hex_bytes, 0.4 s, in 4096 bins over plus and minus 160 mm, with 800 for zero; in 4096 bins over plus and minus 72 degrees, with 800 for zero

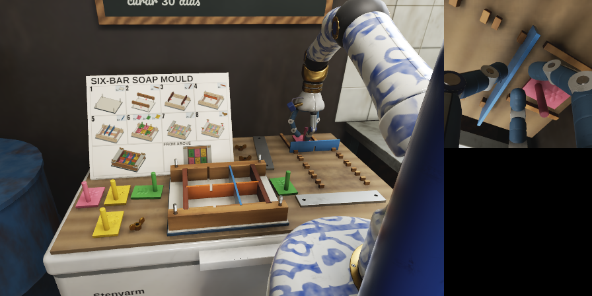R 280 408 889, 0 100 0, -13 0 99, 26, tips 0 -21 147, 18 10 146, -18 11 146. Base. Camera 1336, 0 46 89, 100 -1 0

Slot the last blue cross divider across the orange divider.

80080294B800800800E328008428057CB7E780182F7E8800800800800
